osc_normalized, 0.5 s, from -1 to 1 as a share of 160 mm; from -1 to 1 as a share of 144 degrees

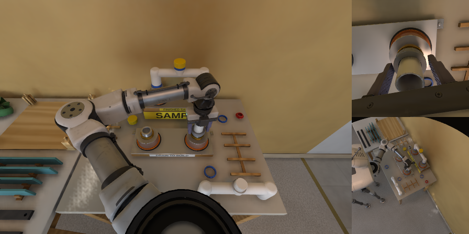R 635 -42 911, 0 0 -100, 26 -97 0, 66. Base. Camera 248 9 1420, 66 8 -75, 11 -99 0

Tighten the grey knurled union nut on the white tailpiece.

[0.003, 0.004, -0.001, 0.000, -0.003, 0.422, -0.20, 0.000, 0.000, 0.000]
